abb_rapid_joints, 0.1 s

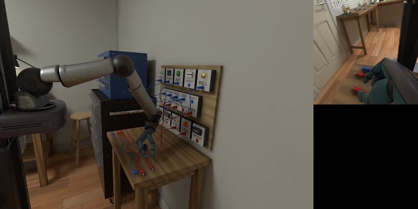R joints 14 77 21 70 124 -91 43, 494 -176 52, 3 -72 -70, -100 -4 0, 10, tips 15 29 124, 15 64 126, 6 44 75, -10 40 66, -22 39 59. Torso joints 729. Base. Camera 200 -785 456, 46 86 -23, 89 -46 4
MoveAbsJ [13.8,77.4,20.7,69.8,123.6,-91.2,42.8], vmax, fine, tool0;
g_MoveTo 9.5;
Set_thumb [15.0,29.5,124.2];
Set_index [15.1,64.3,125.6];
Set_middle [5.8,43.7,74.5];
Set_ring [-9.9,40.5,65.9];
Set_little [-21.6,38.9,59.5];
Set_torso [729.3];
Set_base [0.0,0.0,0.0];

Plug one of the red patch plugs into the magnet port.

MoveAbsJ [14.0,80.4,20.4,65.2,124.3,-92.1,42.1], vmax, fine, tool0;
g_MoveTo 9.6;
Set_thumb [15.0,29.3,124.2];
Set_index [14.8,64.2,125.6];
Set_middle [5.7,43.7,74.6];
Set_ring [-9.8,40.2,66.7];
Set_little [-21.4,39.0,59.5];
Set_base [0.1,0.1,0.0];
